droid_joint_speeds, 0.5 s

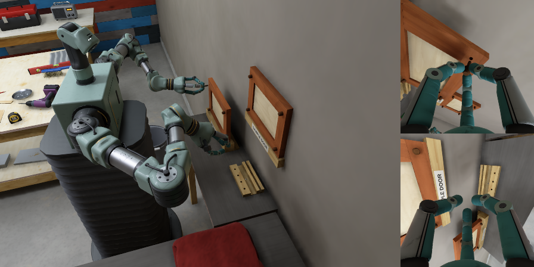R joints 91 49 -88 140 82 -108 -33, 500 -180 1089, 71 5 -70, -66 38 -64, 19, tips 0 -18 147, 15 9 147, -15 9 146. L joints 67 83 -111 134 -29 -66 18, 475 358 1028, 99 -10 -12, 14 87 48, 10, tips 0 12 146, 11 -7 147, -12 -7 147. Torso joints 416. Base. Camera 366 -965 1841, 5 76 -65, 99 -11 -5

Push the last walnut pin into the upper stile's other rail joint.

[0.00, 0.00, 0.00, 0.00, 0.00, 0.00, 0.00, 0.86, 0.000, 0.000, 0.000, 0.000, 0.000, 0.000, 0.000, 0.000, 0.000, 0.01, -0.01, 0.01, -0.04, 0.00, 0.03, 0.01, 1.00, 0.000, 0.000, 0.000, 0.000, 0.000, 0.000, 0.000, 0.000, 0.000, 0.000, 0.000, 0.000, 0.000]
